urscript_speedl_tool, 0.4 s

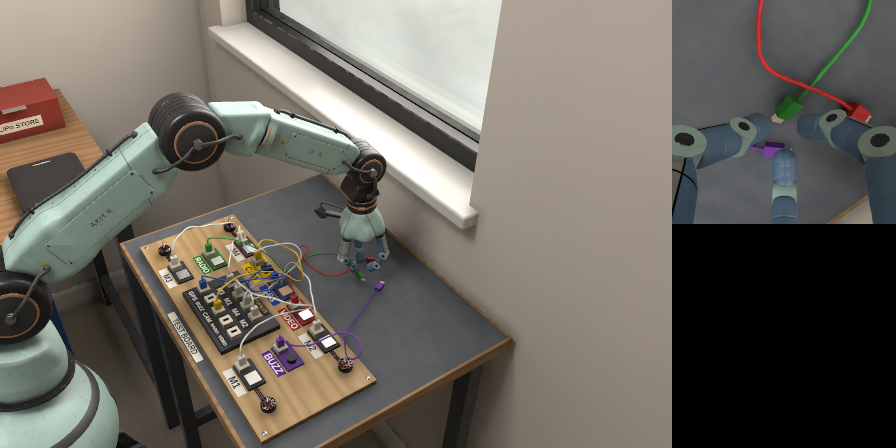R 57 885 1012, 3 100 -1, 78 -2 62, 21, tips 0 -19 146, 16 10 146, -16 10 146. Base. Camera 934, 0 61 79, 100 0 0

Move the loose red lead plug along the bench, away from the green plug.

speedl(in_tool([0.019, 0.046, -0.008, 0.03, 0.06, -0.96]), a=5)
rq_move(216)
set_thumb([0.000, 0.000, 0.000])
set_index([0.000, 0.000, 0.000])
set_middle([0.000, 0.000, 0.000])
set_base([0.000, 0.000, 0.000])
